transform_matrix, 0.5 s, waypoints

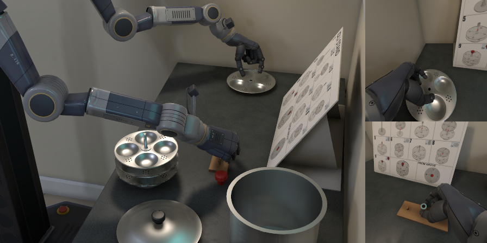R 618 33 31, -4 57 -82, 100 8 0, 5, tips 16 32 125, 16 60 126, 6 44 74, -10 40 66, -22 39 59. L 589 456 49, 27 -33 -90, -79 -62 0, 29, tips 15 -16 124, 15 -78 125, 7 -44 74, -10 -40 66, -21 -39 60. Base. Camera 898 -1080 884, -29 78 -55, 94 33 -3
right matrix: -0.061 0.997 -0.045 0.618 0.819 0.076 0.569 0.033 0.571 -0.002 -0.821 0.031; gripper: 0.005; thumb: 0.016 0.032 0.125; index: 0.016 0.060 0.126; middle: 0.006 0.044 0.074; ring: -0.010 0.040 0.066; little: -0.022 0.039 0.059
left matrix: 0.559 -0.785 0.266 0.589 -0.712 -0.619 -0.332 0.456 0.426 -0.004 -0.905 0.049; gripper: 0.029; thumb: 0.015 -0.016 0.124; index: 0.015 -0.078 0.125; middle: 0.007 -0.044 0.074; ring: -0.010 -0.040 0.066; little: -0.021 -0.039 0.060
base: 0.000 0.000 0.000

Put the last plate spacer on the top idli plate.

right matrix: -0.066 0.997 -0.040 0.612 0.820 0.077 0.567 0.029 0.568 0.005 -0.823 0.050; gripper: 0.000; thumb: 0.015 0.038 0.123; index: 0.016 0.055 0.124; middle: 0.006 0.044 0.069; ring: -0.010 0.040 0.061; little: -0.021 0.040 0.055
left matrix: 0.559 -0.785 0.267 0.589 -0.712 -0.620 -0.330 0.457 0.424 -0.006 -0.906 0.050; gripper: 0.030; index: 0.015 -0.077 0.125
